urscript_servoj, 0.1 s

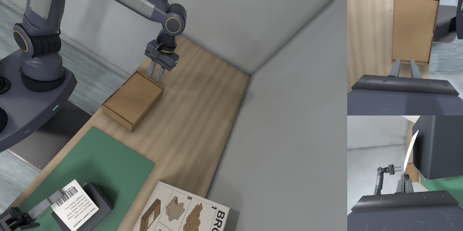R joints 44 35 29 101 55 66 -40, 498 -158 911, 25 96 -10, -3 -10 -99, 0. L joints -7 24 -29 73 4 83 -112, 490 335 933, -1 -21 -98, -100 4 0, 25. Torso joints 366. Base. Camera 651 -56 1461, -2 47 -88, 84 48 24
servoj([0.7599, 0.6128, 0.5080, 1.7544, 0.9650, 1.1467, -0.7033]) # right
rq_move(254) # right
servoj([-0.1284, 0.4272, -0.5020, 1.2715, 0.0653, 1.4552, -1.9488]) # left
rq_move(196) # left
set_torso([0.366])
set_base([0.000, 0.000, 0.0000])

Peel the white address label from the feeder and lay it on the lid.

servoj([0.7290, 0.5200, 0.5379, 1.7820, 0.9993, 1.1354, -0.6349]) # right
